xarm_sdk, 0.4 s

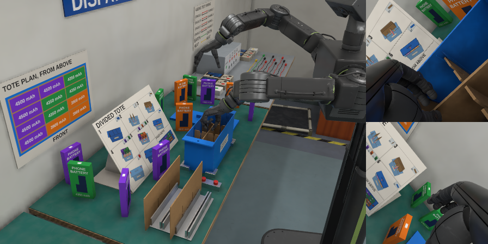R 561 -201 363, 0 0 -100, 100 0 0, 81, tips 13 -10 103, 18 89 104, 3 90 105, -11 90 102, -24 88 86. L 528 -39 143, 12 12 -98, -97 23 -9, 14, tips 13 -26 104, 20 -52 105, 6 -52 105, -9 -33 56, -18 -32 50. Base. Camera 462 1233 839, 12 -87 -47, -99 -15 2
right.set_servo_cartesian([561.3, -201.4, 363.5, -180.0, -0.2, 90.1])
right.set_gripper_position(850)
right.move_thumb(12.5, -10.4, 103.3)
right.move_index(17.7, 89.0, 104.3)
right.move_middle(3.3, 89.6, 105.3)
right.move_ring(-10.5, 89.9, 102.2)
right.move_little(-23.7, 87.8, 85.8)
left.set_servo_cartesian([528.1, -39.3, 142.9, -174.6, 8.4, -102.5])
left.set_gripper_position(146)
left.move_thumb(12.6, -26.0, 104.5)
left.move_index(20.3, -52.5, 105.1)
left.move_middle(5.6, -52.3, 105.3)
left.move_ring(-8.9, -33.2, 56.0)
left.move_little(-18.4, -32.4, 49.8)
base.move(0.0, 0.0, 0.0)

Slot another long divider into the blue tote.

right.set_servo_cartesian([561.3, -201.3, 363.5, -180.0, -0.1, 90.1])
left.set_servo_cartesian([528.3, -39.3, 165.6, -174.7, 8.5, -102.5])
left.set_gripper_position(148)
left.move_thumb(12.7, -26.1, 104.5)
left.move_index(20.6, -53.3, 105.0)
left.move_middle(5.7, -52.4, 105.3)
left.move_ring(-8.9, -34.2, 56.0)
left.move_little(-18.0, -32.5, 49.0)
base.move(0.0, -0.1, 0.0)
